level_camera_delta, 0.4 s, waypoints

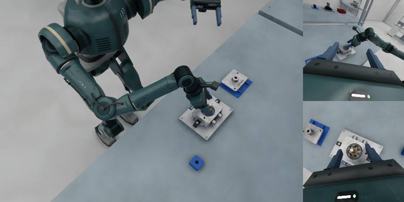R 240 830 510, 59 81 -6, -9 0 -100, 69. L 221 624 765, 2 26 -97, -99 -9 -4, 85. Base. Camera 928, 1 84 54, 100 -1 0

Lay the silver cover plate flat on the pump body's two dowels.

R460470469501502501500 L566533473515449502468 B500500500
